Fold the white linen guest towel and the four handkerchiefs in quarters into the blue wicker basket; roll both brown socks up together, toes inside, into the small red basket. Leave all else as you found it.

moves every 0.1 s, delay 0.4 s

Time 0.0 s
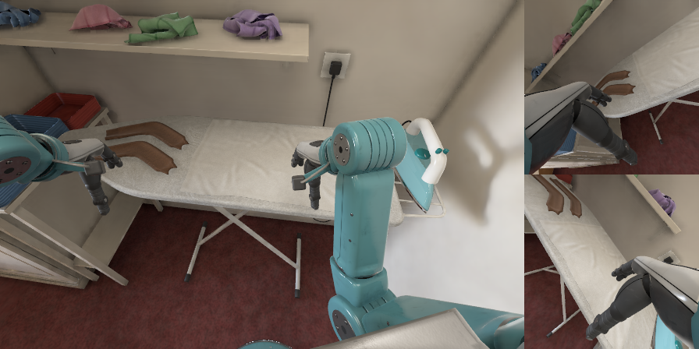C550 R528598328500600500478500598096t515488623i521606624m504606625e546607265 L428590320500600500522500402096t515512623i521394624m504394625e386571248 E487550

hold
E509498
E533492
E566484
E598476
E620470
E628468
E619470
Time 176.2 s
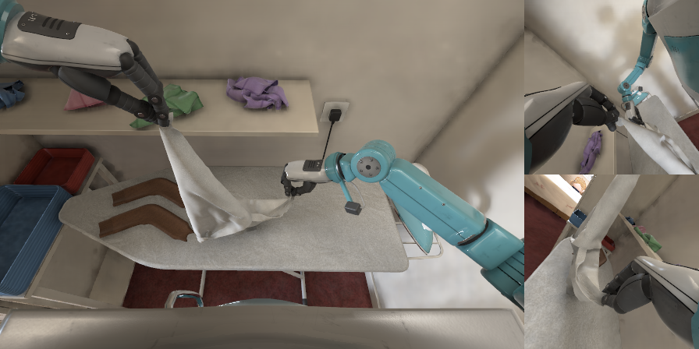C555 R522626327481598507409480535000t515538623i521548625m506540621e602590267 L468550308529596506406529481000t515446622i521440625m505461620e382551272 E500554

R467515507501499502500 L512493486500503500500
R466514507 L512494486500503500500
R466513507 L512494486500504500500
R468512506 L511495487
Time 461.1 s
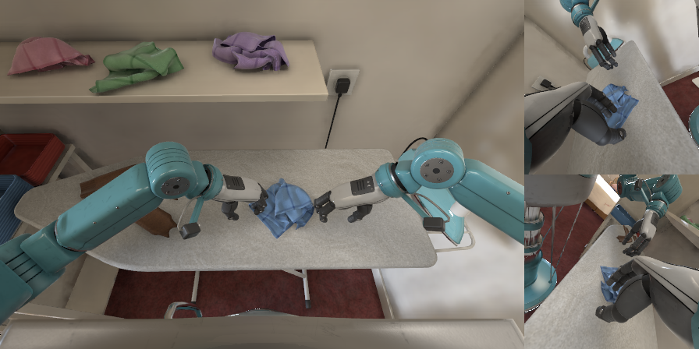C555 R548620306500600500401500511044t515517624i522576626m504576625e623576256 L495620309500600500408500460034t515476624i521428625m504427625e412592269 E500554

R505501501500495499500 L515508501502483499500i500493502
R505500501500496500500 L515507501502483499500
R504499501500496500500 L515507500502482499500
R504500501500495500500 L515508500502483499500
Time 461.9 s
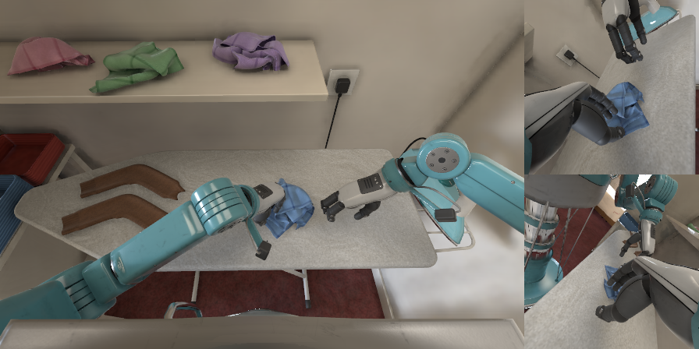C555 R552620306500600500400500499044t515517624i521576625m504576625e623575257 L509625309502600504441504419028t515474624i521432625m504431625e431603261 E500554

L503502500500496500500
R500500500
hold
hold
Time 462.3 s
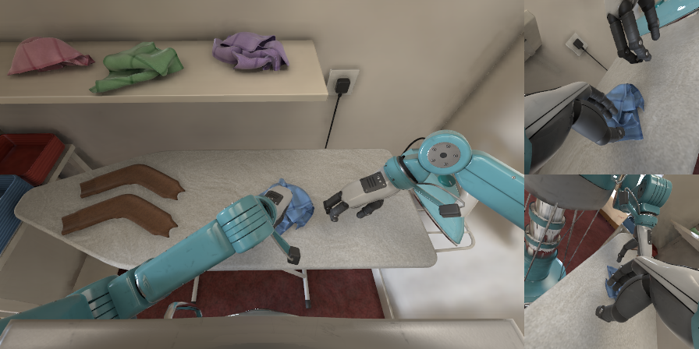C555 R553620307500600500400500493044t515517624i521576625m504576625e623574258 L514628310503600506459507409028t515474624i521432625m504431625e439606257 E500554

L500502499t501496500i500505500m500505500
L500503497
L500505496i500506500
L500507495t500497501i500504500m500504500
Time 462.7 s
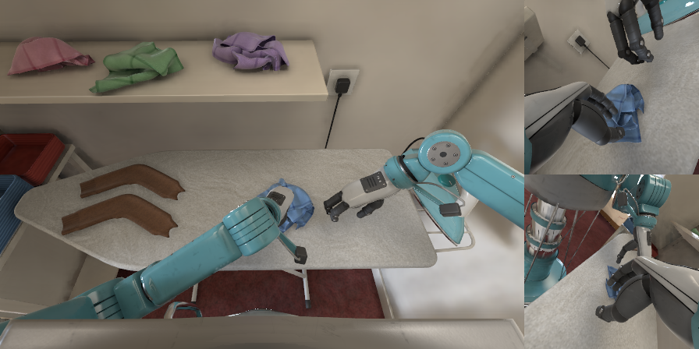C555 R553620307500600500400500493044t515517624i521576625m504576625e623574258 L515628310503600506462507408028t515474624i521432625m504431625e441606256 E500554

L500510495t500497500
L500511496t500501500m499500500
L500511498t500495499i500504499m500502500
L500511499t500499500i500500499m500501500
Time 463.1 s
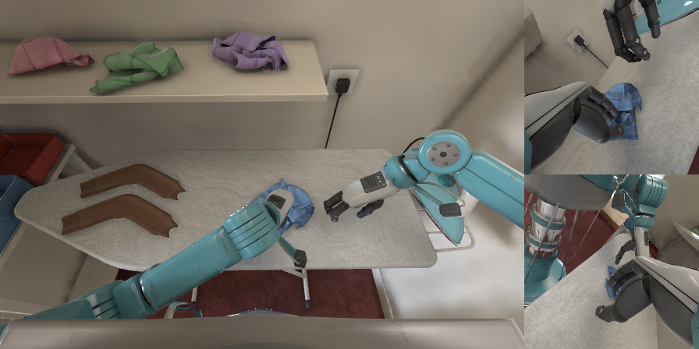C555 R553620307500600500400500493044t515517624i521576625m504576625e623574258 L515630308502600506462507408019t515471624i521437626m505436625e440607255 E500554

L499510500t500496499i500502499
L500509500t500500501i500498500
L500507500
L500505500i500498501
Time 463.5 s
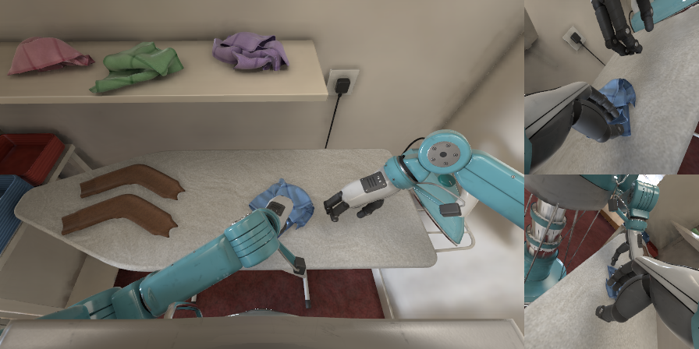C555 R553620307500600500400500493044t515517624i521576625m504576625e623574258 L515635307502600506462507408014t515468624i521441625m504438625e439607253 E500554

L500503500
hold
hold
Lt500500499i500501500
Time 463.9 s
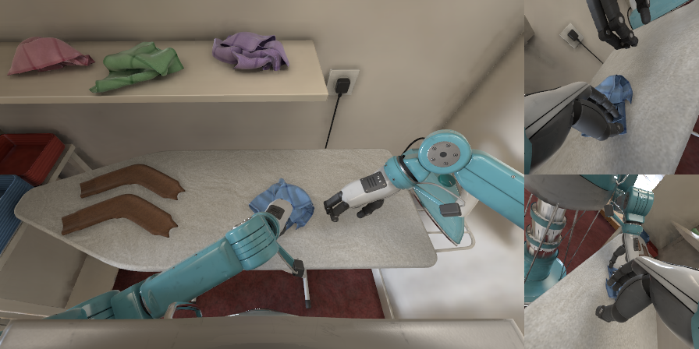C555 R553620307500600500400500493044t515517624i521576625m504576625e623574258 L515638307502600506462507408013t515467625i521440625m504439625e439608252 E500554

L500501501t500506499i500495500m500495500
L501501502t500514499i500489500m500489500
L501500503t500521499i500484500m500486500
L501500503t500527499i500482500m500484500
L501500503t500528498i500484500m500484500
L502500503t500523498m500488500
L501501503
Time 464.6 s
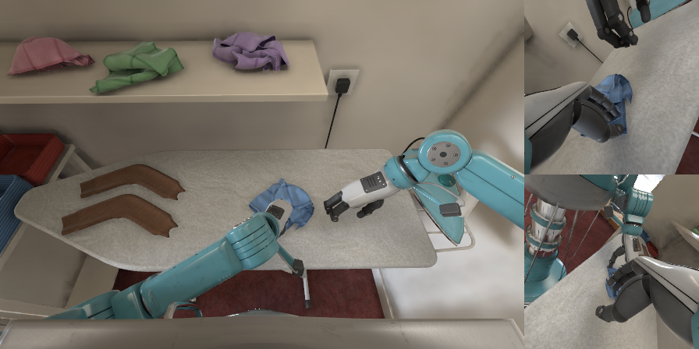C555 R553620307500600500400500493044t515517624i521576625m504576625e623574258 L515639307502600506462507408017t515469624i521437626m504437625e439608252 E500554

L501500503t500498501m500496500
L501500504t500489502m500497500
L502499504t500488502
L502500503t500490501
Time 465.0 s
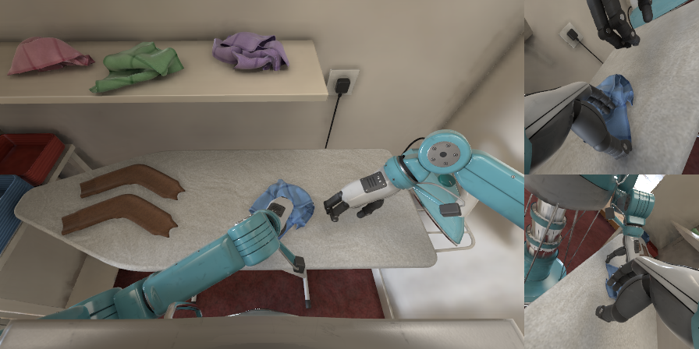C555 R553620307500600500400500493044t515517624i521576625m504576625e623574258 L515639309502600506462507408071t515501622i521415626m504416625e440607253 E500554

L501500503m500500501
L501500503
L501500503t500494501i500504500m500503500
L501500503t500491500i500506500m500504499
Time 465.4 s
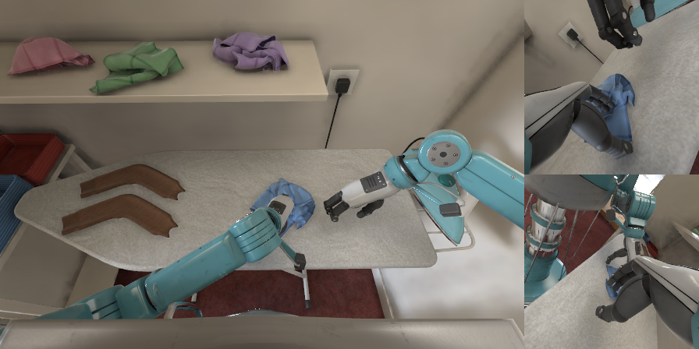C555 R553620307500600500400500493044t515517624i521576625m504576625e623574258 L516639310502600506462507408070t515498624i521414626m504412625e441607254 E500554

L501500503t500494500i500505500
L502501503m500503500
L502500503t500499500i500502500m500503500
Lm500503500
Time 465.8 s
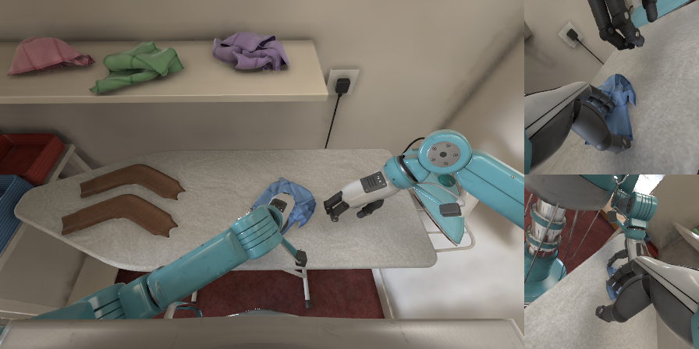C555 R553620307500600500400500493044t515517624i521576625m504576625e623574258 L516638311503600506462507408063t515492624i521414626m504413626e441607254 E500554

hold
Li500501500m500502500
hold
Lt500497500i500503500m500502500
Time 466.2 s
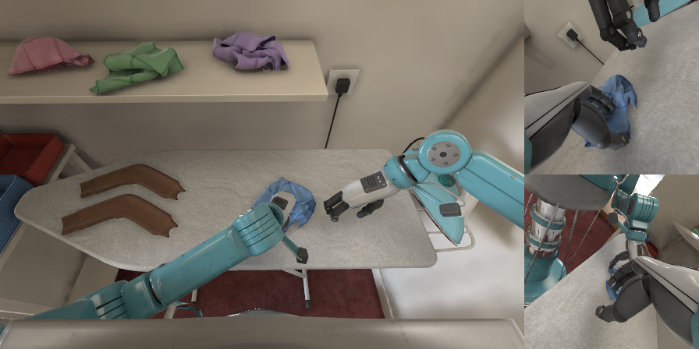C555 R553620307500600500400500493044t515517624i521576625m504576625e623574258 L517638313502600506462507408053t515486624i521419626m504417625e442607255 E500554

L499497500t500487499i500509499m500505500
L499492500t501476495i500516497m500509498
L500486499501500499500t502473493i499518496m500511498
L500482499501501499500t501485496i500511498m500509499e499498506
L499484499500502500500t500498500i500503500e498497508
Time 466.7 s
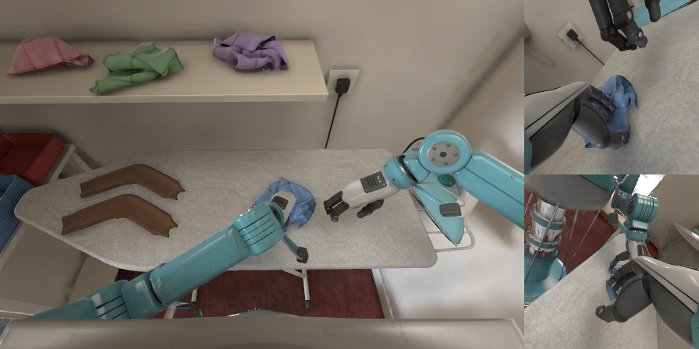C555 R553620307500600500400500493044t515517624i521576625m504576625e623574258 L517638313503600506462507408050t515486624i521421626m504420625e442607255 E500554

L498488499499504500500t498520505i501487503m500496502
L498492498499509500500t498523505i500484503m500491502
L499496499500512501500
Lt500509501
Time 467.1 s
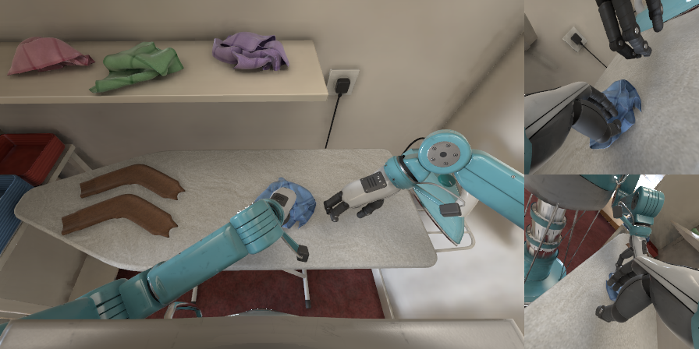C555 R553620307500600500400500493044t515517624i521576625m504576625e623574258 L517633312503600507461508408009t517459619i520440622m504431623e442606256 E500554

hold
Lt500497500i500502500m500502500
L500500500500502500500t500495500m500501500
L499500500500505500500t501488499i500506499m500503499
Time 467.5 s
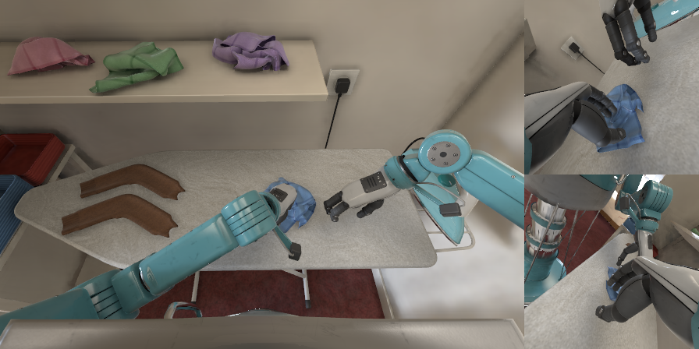C555 R553620307500600500400500493044t515517624i521576625m504576625e623574258 L516629312504600506451507413039t515480624i521426625m504425625e439605259 E500554

L498500499500508501500t500499500i500502500m500503500
L498500499500511501500t500494499i500506499m500504499
L497500499499514501500t500504500i500499500m500501500
L497500499499517500500
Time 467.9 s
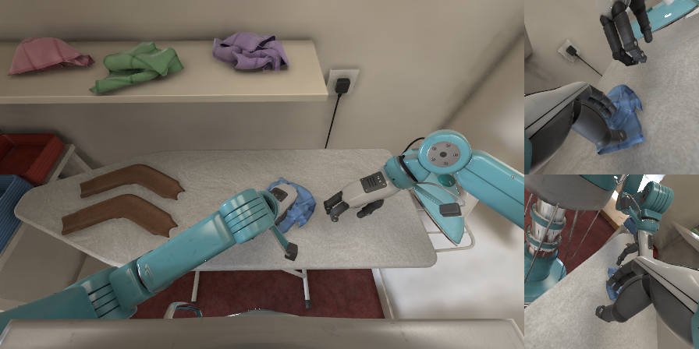C555 R553620307500600500400500493044t515517624i521576625m504576625e623574258 L516629312503600506448507415039t515480624i521426626m504425625e438605260 E500554

L497501499499518501500t500504501
L498501499499518501500
L499501499499518501500
L498501499499518501500
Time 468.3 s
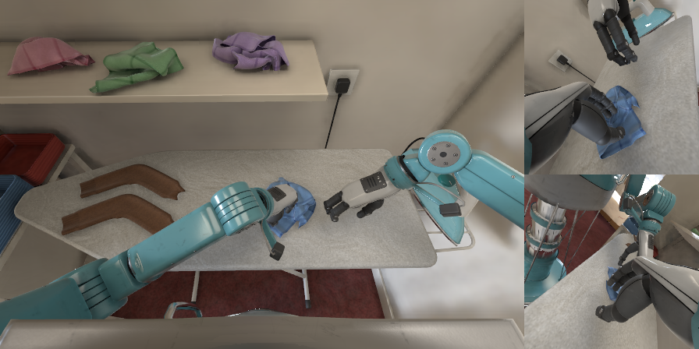C555 R553620307500600500400500493044t515517624i521576625m504576625e623574258 L515629311503600505433506426031t515475624i521430625m504429625e434603263 E500554

L499500499499518501500
L499501500499518501500
L499501500499518501500
L499502499499518501500
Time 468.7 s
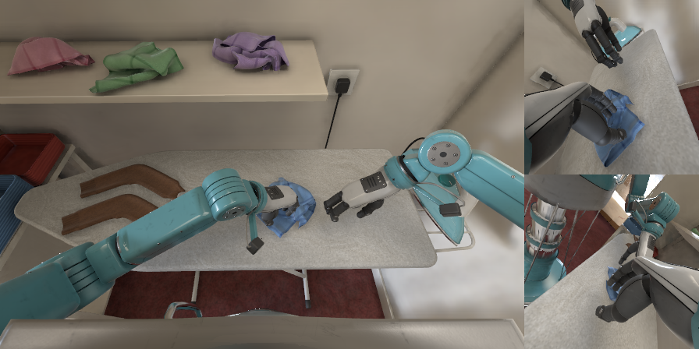C555 R553620307500600500400500493044t515517624i521576625m504576625e623574258 L514630311502600503415504447035t515478625i521428625m504428625e428599268 E500554

L499502499499518501500
L500502500499518501500
L500502500499517501500
L500503500499515501500
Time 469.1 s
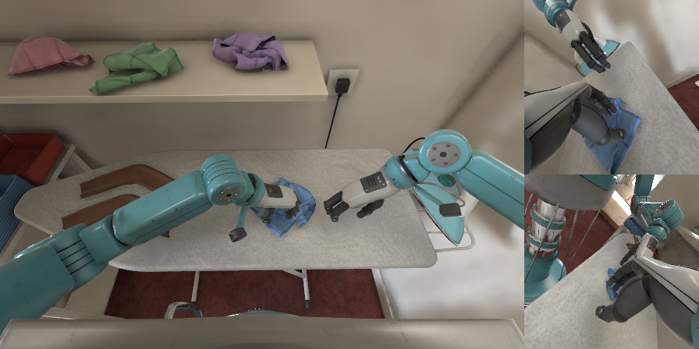C555 R553620307500600500400500493044t515517624i521576625m504576625e623574258 L514630310501600502404502472035t515478625i521428625m504428625e426594274 E500554

L500506500499510500500
L501509500500504500500
L501512499
L501513500
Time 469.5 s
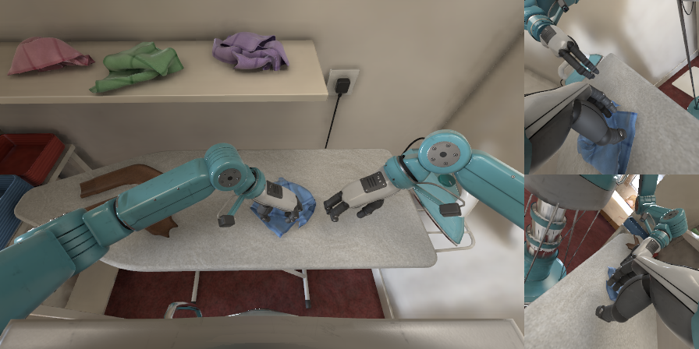C555 R553620307500600500400500493044t515517624i521576625m504576625e623574258 L514631310500600500400500498035t515478625i521428625m504428625e426590280 E500554

L501511500
L501508500
L500505500
hold
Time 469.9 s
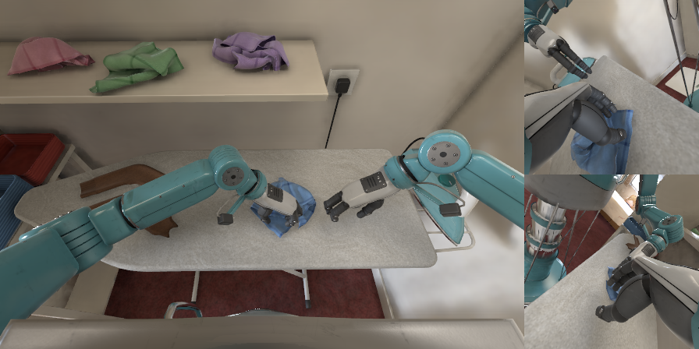C555 R553620307500600500400500493044t515517624i521576625m504576625e623574258 L514635310500600500400500505035t515478625i521428625m504428625e428590280 E500554

hold
hold
L500501500
L500502500
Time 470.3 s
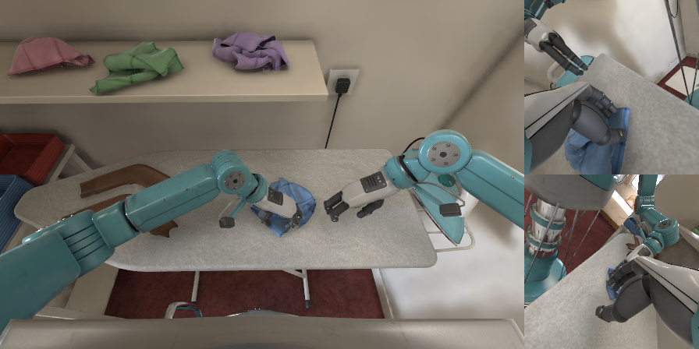C555 R553620307500600500400500493044t515517624i521576625m504576625e623574258 L514638310500600500400500505035t515478625i521428625m504428625e428591279 E500554

L500503500
L500503500
L500504500
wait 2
Lt500495500i500503501m500503501
Lt500494500m500504501
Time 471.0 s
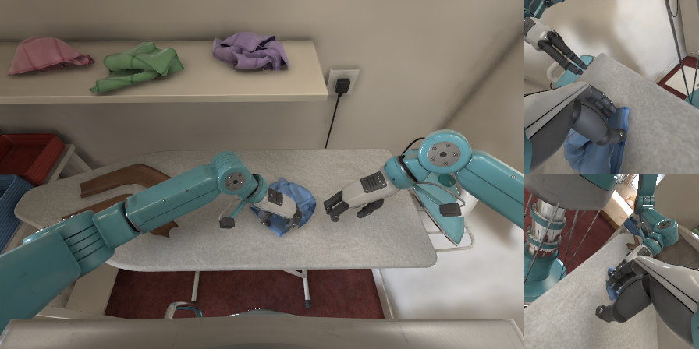C555 R553620307500600500400500493044t515517624i521576625m504576625e623574258 L514639310500600500400500504036t515479625i521428625m504428625e428591279 E500554

Li500504500m500505500
L499504500t500494500i500507500m500506500
Lt500494499m500506499
L499503500t500493500i500506500m500506500
Lt500493499i500508499m500505499
Li500508499m500505500
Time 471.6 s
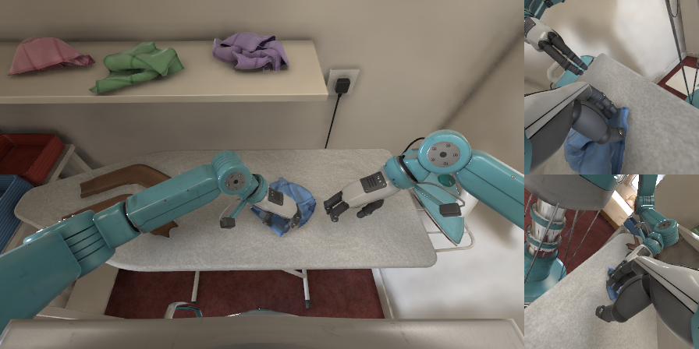C555 R553620307500600500400500493044t515517624i521576625m504576625e623574258 L515639310500600500400500505030t515476625i521430626m504431626e428591279 E500554

L498504500t500495500i500503499m500505500
Lm500504500
Lt500496500m500505500
L498504500t500495500m500505500
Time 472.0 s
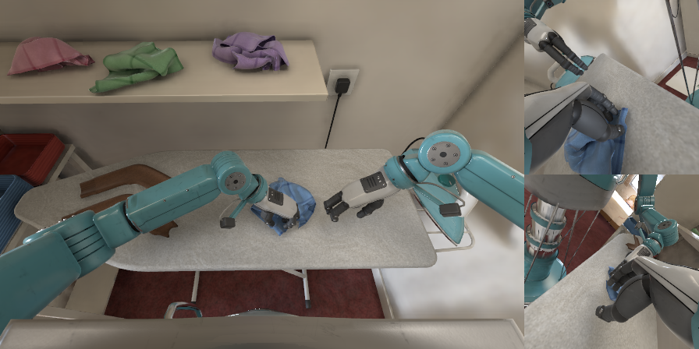C555 R553620307500600500400500493044t515517624i521576625m504576625e623574258 L515639310500600500400500505018t515469625i521435626m504438625e428591279 E500554

Lt500494500m500505500
Li500501500m500505500
Lt500493499m500505500
L500504500t500497499m500505500
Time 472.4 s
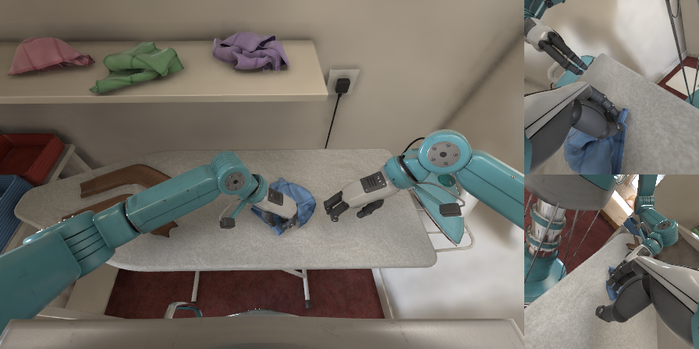C555 R553620307500600500400500493044t515517624i521576625m504576625e623574258 L515639310500600500400500504011t515466625i521437625m504444625e428591279 E500554

Lt500488497i500506499m500502499
L500503500t502478492i499513496m500505497
Lt503469485i499519492m501508494
Lt503473486i499517493
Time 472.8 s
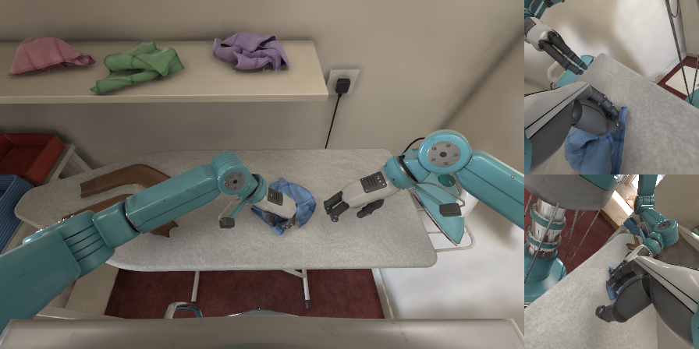C555 R553620307500600500400500493044t515517624i521576625m504576625e623574258 L514639310500600500400500504005t515463625i521436626m504450625e428591279 E500554

L499503500
Lt502478488
hold
L499504499
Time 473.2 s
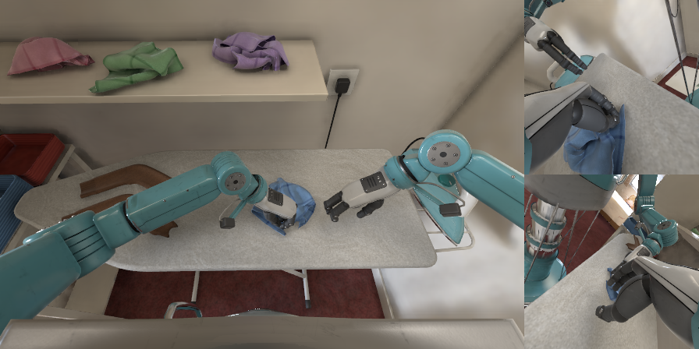C555 R553620307500600500400500493044t515517624i521576625m504576625e623574258 L514639310500600500400500505000t516451622i521443624m504452625e428591279 E500554

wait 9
L499503499
hold
hold
L499504499
hold
hold
hold
hold
hold
L498497498
L496493497
L493488496
L490486494
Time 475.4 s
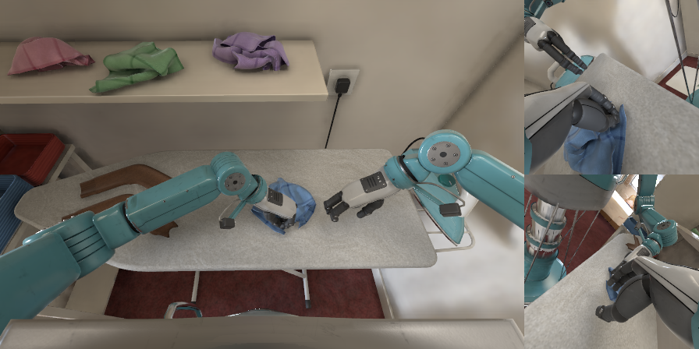C555 R553620307500600500400500493044t515517624i521576625m504576625e623574258 L514639310501600500400501504000t518450622i521442624m507454623e428591279 E500554

L487488494500503500500
L483493494499505500500
L479496494499506500500
L476497494500506500500
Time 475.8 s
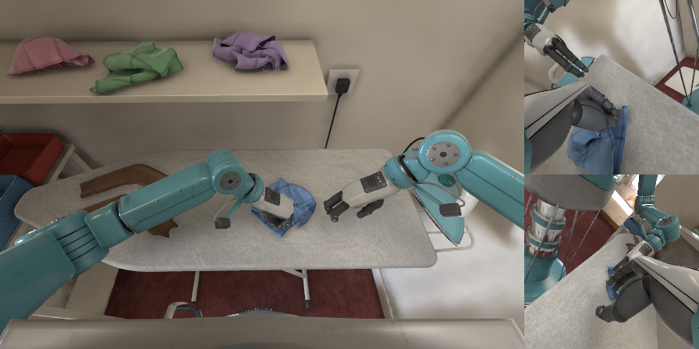C555 R553620307500600500400500493044t515517624i521576625m504576625e623574258 L512635309500600500400500504000t518450622i521442624m507454623e426591279 E500554

L474498494500506500500t501479487m498506496
L472498494499506501500t500485491i499511495m497503498
L469499495499506501500t499493496i500506498m497501500
L467499496500506500500t499502500i501500500m499498502
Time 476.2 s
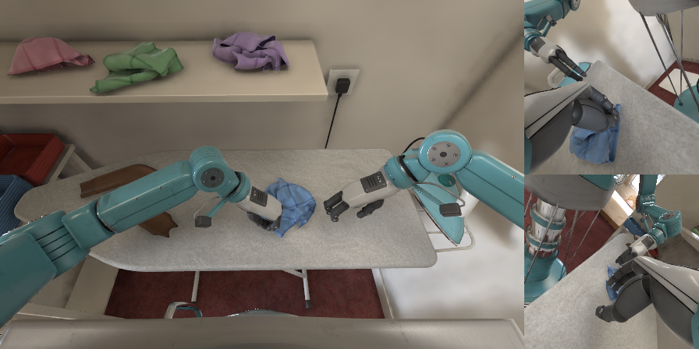C555 R553620307500600500400500493044t515517624i521576625m504576625e623574258 L504632306500600500401500512000t518450622i521442624m507454623e419589278 E500554

L467499496500505500500t499507501i501497501m500496502
L470500497500504500500t499506501
L477500498499503500500
L484500499499502501500
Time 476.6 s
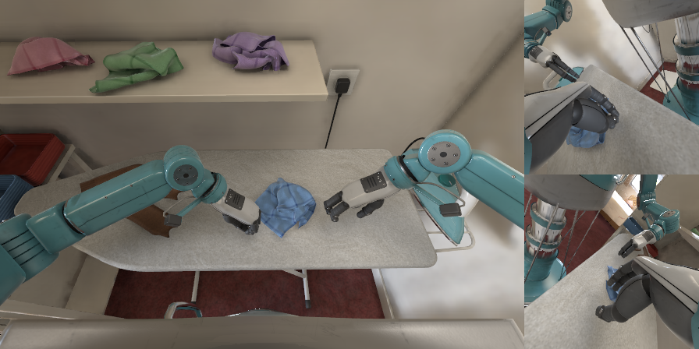C555 R553620307500600500400500493044t515517624i521576625m504576625e623574258 L491632304499600500402500521000t516450621i521441624m503454623e409586275 E500554

L491501500i500501500m500499500
L497501500500501500500t498506502i500503501m500499501
Lt498505502
Li500505500
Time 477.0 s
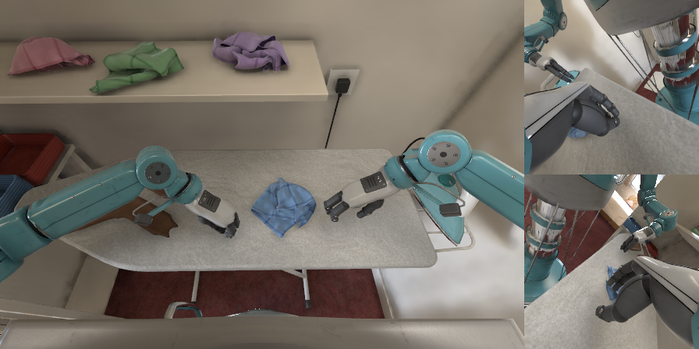C555 R553620307500600500400500493044t515517624i521576625m504576625e623574258 L479631303500600500403500526000t516454622i522439625m504451624e400583271 E500554

L501499501t499508501i499501499m500492500
L503497501t500512501i499494500m500488500
L506496502500502500500t500516500i500487500m500484500
L511494504500504500500t501517500i500484500m500484500
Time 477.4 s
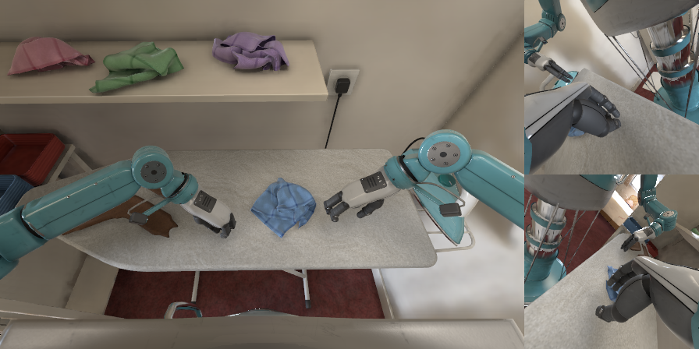C555 R553620307500600500400500493044t515517624i521576625m504576625e623574258 L478632302500600500404500527000t515458623i522441626m504450625e399582270 E500554

L516491505500504500500t500518500i500483500m500483500
L519491505500505500500t501513501i500487500m500485500
L521492506500506500500t500508500
L522493506500506500500
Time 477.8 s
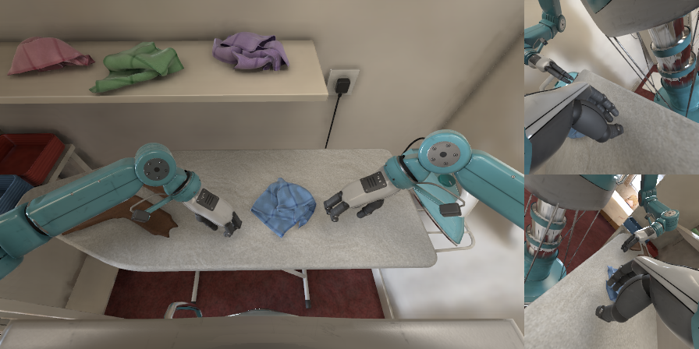C555 R553620307500600500400500493044t515517624i521576625m504576625e623574258 L480630303500600500404500529021t514472624i521434626m504437625e400582271 E500554

L522495506500506500500
L522498506500507500500
L522499506500508500500
L522502505500509500500
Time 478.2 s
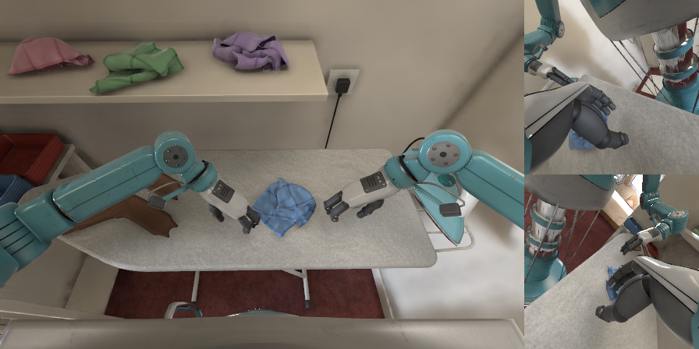C555 R553620307500600500400500493044t515517624i521576625m504576625e623574258 L487627305500600500407500536051t515486625i521420626m504421625e408582278 E500554

L521504505501510500500
L520506505501510500500
L517507504500508500500
L513506503500506500500
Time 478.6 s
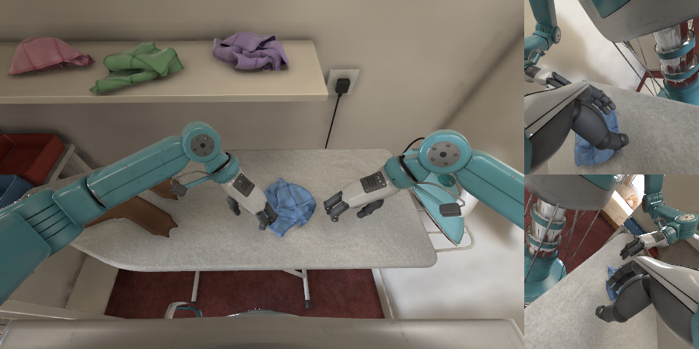C555 R553620307500600500400500493044t515517624i521576625m504576625e623574258 L498626308499600499412500547053t515487624i521419626m504419625e418582284 E500554

L509504502500504500500
L504502501500502500500
hold
hold
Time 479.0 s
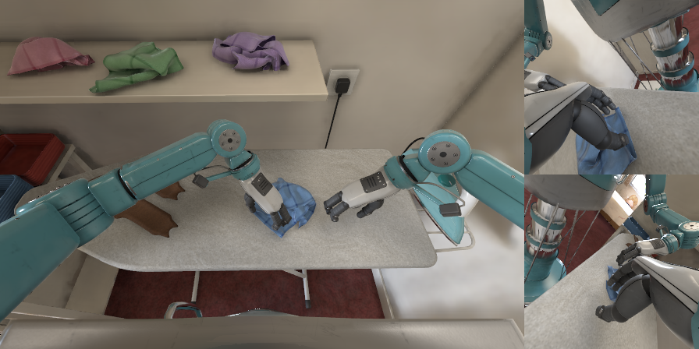C555 R553620307500600500400500493044t515517624i521576625m504576625e623574258 L505628310499600500418500557053t515487624i521419626m504419625e429582288 E500554

L502502500
L504504500501500499500
L505506500
L505508501
L505511501
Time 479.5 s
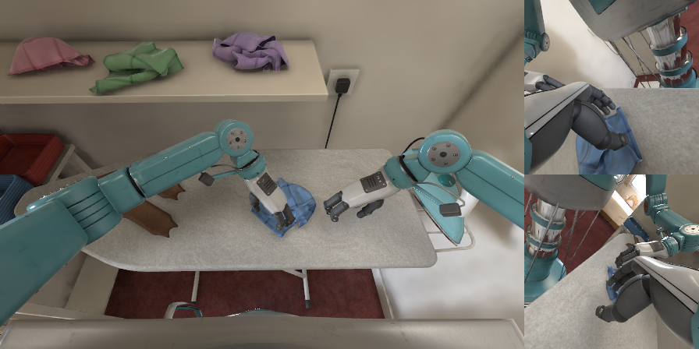C555 R553620307500600500400500493044t515517624i521576625m504576625e623574258 L508629311499600500421500561053t515487624i521419626m504419625e432582289 E500554

L504512500
L503512500
L502511500
L501508500
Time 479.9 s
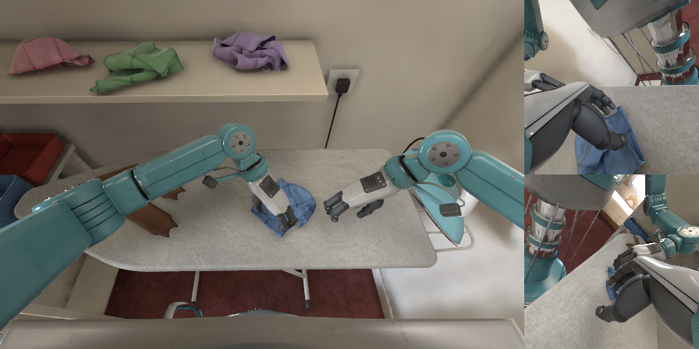C555 R553620307500600500400500493044t515517624i521576625m504576625e623574258 L509631311500600501421500561053t515487624i521419626m504419625e434583289 E500554

L500506500
hold
hold
hold
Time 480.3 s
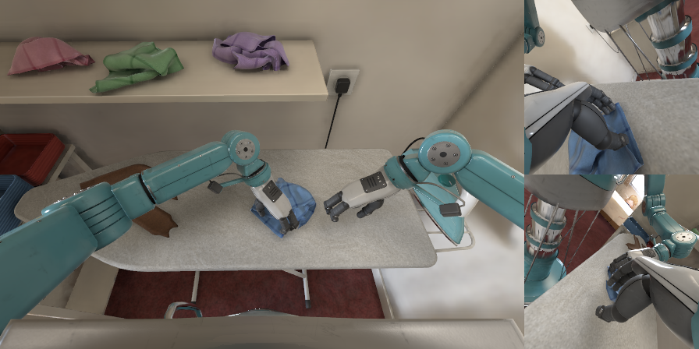C555 R553620307500600500400500493044t515517624i521576625m504576625e623574258 L511637311500600500420500561053t515487624i521419626m504419625e436584288 E500554

L500501500
L500503500
L500504500
L500505500
Lm501499500
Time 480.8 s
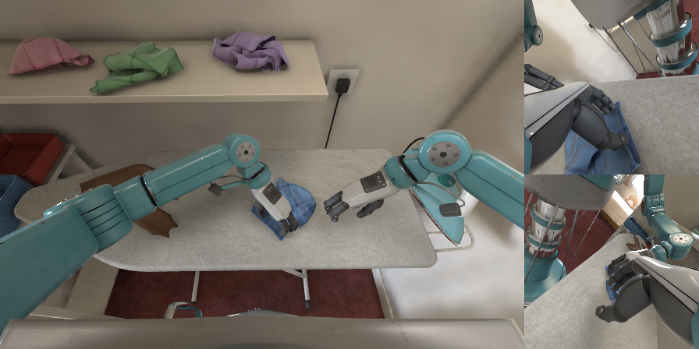C555 R553620307500600500400500493044t515517624i521576625m504576625e623574258 L511638311500600501421500561053t515487624i521419626m504419625e436585288 E500554

hold
hold
Li499498500
Lt500500501m500498501
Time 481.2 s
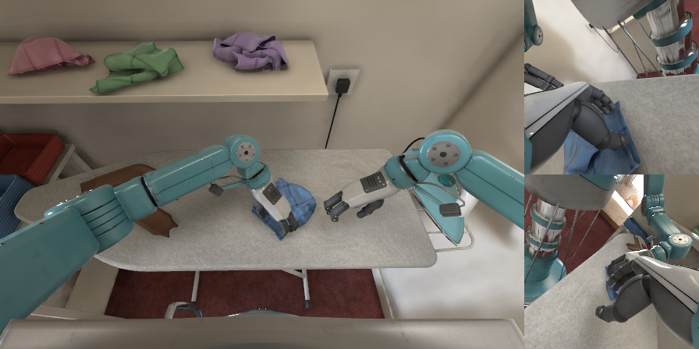C555 R553620307500600500400500493044t515517624i521576625m504576625e623574258 L511639311501600500421500561053t515488624i521420626m504420625e437585288 E500554

hold
hold
Lt500495500i500505500m500505500
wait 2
Li500505500m500505500
L498504501t500495500i500505500m500505500
Li500505500m500505500
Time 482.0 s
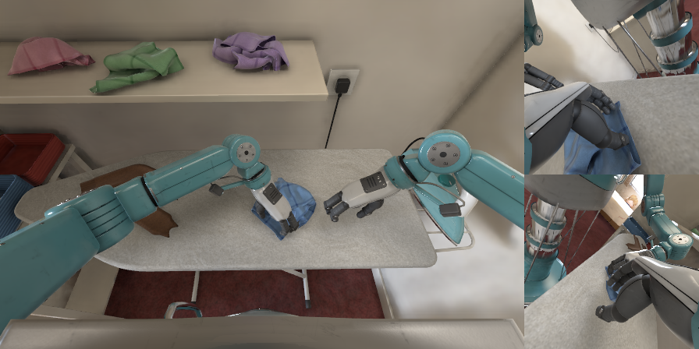C555 R553620307500600500400500493044t515517624i521576625m504576625e623574258 L511639311501600501421500561053t515488625i521420625m504420625e437585288 E500554

Lt500495500i500505500m500505500
L499505500t500495500i500506500m500505500
Lt500494500m500505500
Li500506500m500505500
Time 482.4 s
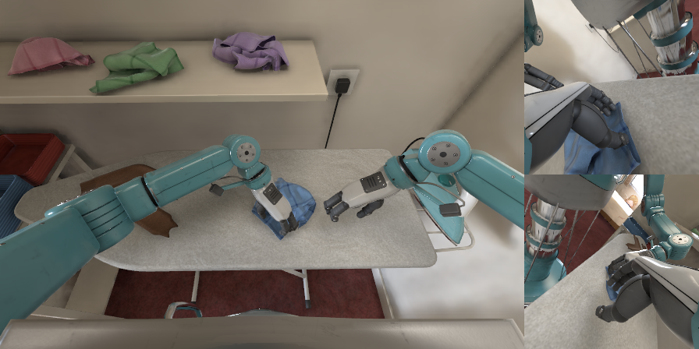C555 R553620307500600500400500493044t515517624i521576625m504576625e623574258 L511639311501600500421500561048t515486625i521422626m504425625e437585288 E500554

L498505501t500493500i500502500m500505500
Lt500493499m500506499
Lt500492499m500506499
L498504500t500492499m500506499
